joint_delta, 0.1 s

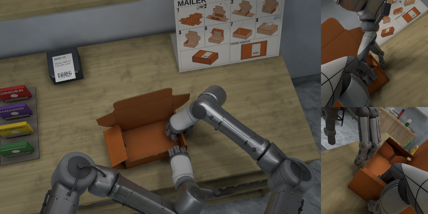R joints 38 47 -40 93 91 -74 -61, 597 -228 18, 0 0 -100, -12 99 0, 3, tips 17 42 132, 25 62 134, 8 62 133, -10 62 130. L joints 76 -1 -105 102 26 -100 130, 471 -203 55, 22 0 -97, -97 0 -22, 70, tips 11 -7 134, 25 -95 135, 7 -91 135, -11 -95 132. Torso joints 755. Base. Camera 162 -68 1298, 40 -8 -91, -20 -98 0

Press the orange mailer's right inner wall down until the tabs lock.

R498498499496499501497497t493522491i498488495m499488494r500496498 L500502502498500504497502t500500500i500500500m500496500r500500500 B500500500
